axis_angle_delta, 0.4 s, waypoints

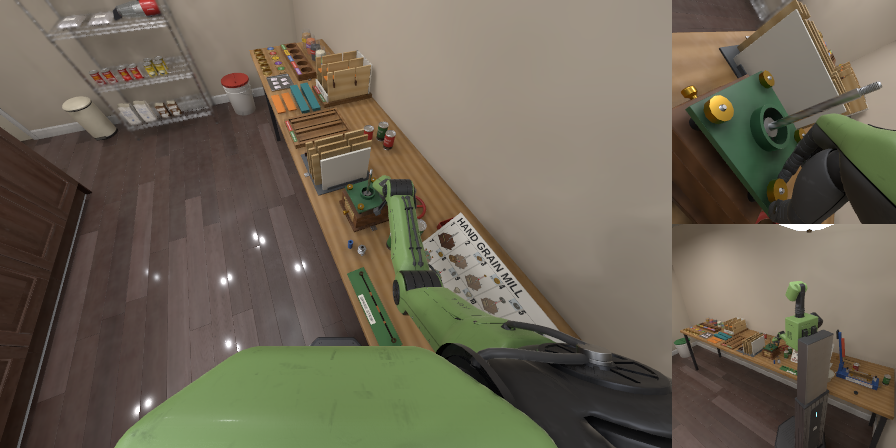R 659 -189 131, 19 -36 -91, 89 45 0, 10, tips 13 29 124, 16 65 126, 7 45 63, -10 43 56. Base. Head 0 58. Camera 119 0 803, 53 0 -85, 0 -100 0

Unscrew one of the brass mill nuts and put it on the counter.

position: 0.0 -0.1 0.0; rotation: 0.69 0.25 0.68 0.2; gripper: 2.1; thumb: 0.1 -0.7 0.0; index: 0.0 0.7 0.0; middle: 0.0 -0.1 0.6; ring: 0.0 -0.1 0.5
